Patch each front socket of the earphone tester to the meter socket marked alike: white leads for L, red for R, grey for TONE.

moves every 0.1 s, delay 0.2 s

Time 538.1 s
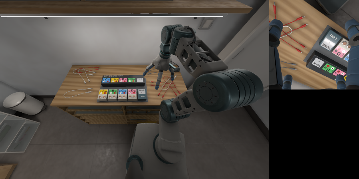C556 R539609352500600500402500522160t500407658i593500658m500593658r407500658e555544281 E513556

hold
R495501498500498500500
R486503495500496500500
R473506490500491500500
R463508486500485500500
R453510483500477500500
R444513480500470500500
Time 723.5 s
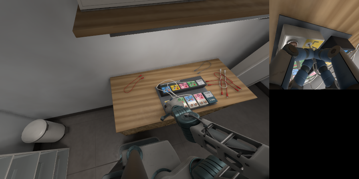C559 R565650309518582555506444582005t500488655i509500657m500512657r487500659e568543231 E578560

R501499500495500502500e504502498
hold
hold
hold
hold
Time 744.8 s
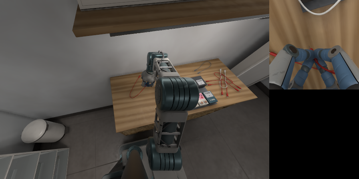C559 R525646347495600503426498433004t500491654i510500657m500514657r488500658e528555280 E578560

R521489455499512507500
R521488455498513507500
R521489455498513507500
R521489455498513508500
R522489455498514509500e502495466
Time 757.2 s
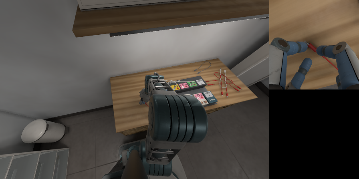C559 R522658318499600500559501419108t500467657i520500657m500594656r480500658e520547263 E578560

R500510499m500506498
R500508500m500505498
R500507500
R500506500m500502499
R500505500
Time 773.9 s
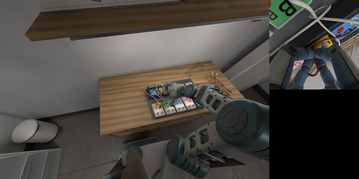C559 R564649338484583554467444576005t500489655i511500658m500513659r489500658e560544255 E578560

hold
R499505501
R499503501
R499501501
R500500501
hold
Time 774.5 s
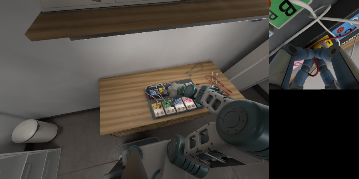C559 R564649337484583553467445576005t500489655i511500658m500513659r489500658e560544255 E578560

hold
Rt500526482i457500462m500454460r543500462
R500500500t500517489i469500476m500467474r531500476
Rt500500498i493500492m500492491r507500492
Rt500489502i510500499m500509498r490500499
Rt500488503i513500500m500511499r487500500
Rt500488503i513500501m500512500r487500501
Rt500491503i512500502m500507501r489500502
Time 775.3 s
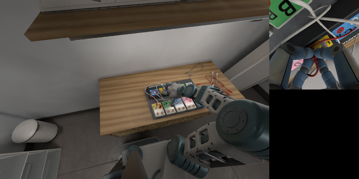C559 R564649337484583553467445576014t500483655i515500656m500516656r485500656e560544255 E578560

Rt500491503i511500503m500502501r490500502
Ri511500503m500499501
R499500500t500499500i500500501m500494498r501500500
R498498501t500505498i491500497m500488494r510500496
R498490501t500509495i485500493m500483491r515500493
R499479500t500508496i488500494m500488493r512500494
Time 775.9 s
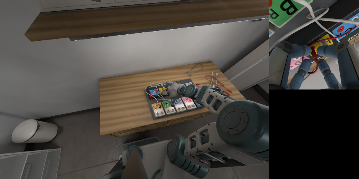C559 R564649337484583553467445576025t500479656i521500655m500523657r479500656e560544255 E578560

R500467498t500493503i509500504m500509504r491500504
R502459496499500500500t500490505m500514507r486500507
R503458493495500498500m500515507r486500506
R503465490490500497500m500506503r491500504
R502475491488500496500m500500501r498500501
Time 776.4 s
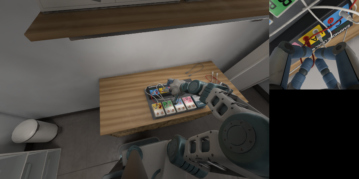C559 R564636337484583553467445576021t500479656i518500655m500519655r481500655e556542246 E578560

R501483493490500497500m500498499r502500499e492500502
R501491496494500498500m500498499
hold
hold
Rr501500500
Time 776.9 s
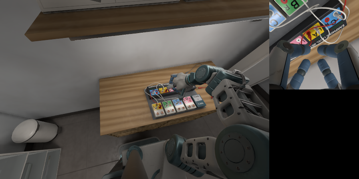C559 R565624332489591539464459584029t500476657i523500657m500524658r475500658e552542243 E578560

hold
hold
R498500496495500499500t500493500i508500500m500507500r493500500
R495500492490500498500t500481500i520500500m500519500r481500500
R493500490486500496500t500470500i531500500m500530500r470500500
R493500490482500495500t500464500i537500500m500537500r463500500
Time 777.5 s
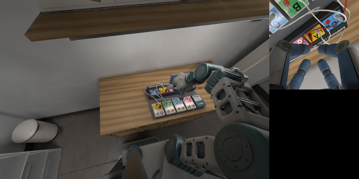C559 R565624331490593535464464586035t500473657i526500657m500527658r474500658e551542243 E578560

R493500490481499494500t500462500i539500500m500540500r460500500
R493500490482500495500t500462499i540500499m500540499r459500499
R494500491487500496500t500474500i531500500m500532499r468500499
R496500493491500497500t500485500i520500499
R498500496t500494499r492500499
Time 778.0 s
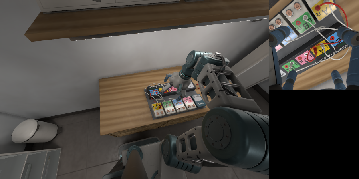C559 R561624325498600506462494592144t500417658i580500658m500580659r420500659e549543252 E578560

hold
hold
Rt500499500
hold
B502500501
B508500501
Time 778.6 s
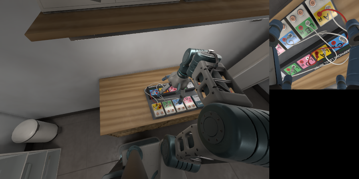C559 R561625324500600500461500592160t500407657i594500657m500594657r407500658e548543254 E578560

B516500500
B525500500
B534500501
B541500501
B548500501
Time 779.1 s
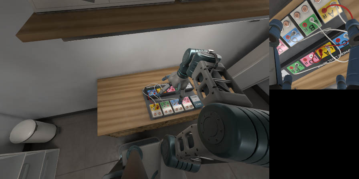C559 R561625324500600500462500592160t500406657i594500657m500594657r407500658e548543254 E578560

B554500501
B559500502
B563500501
B566500501
B568500501
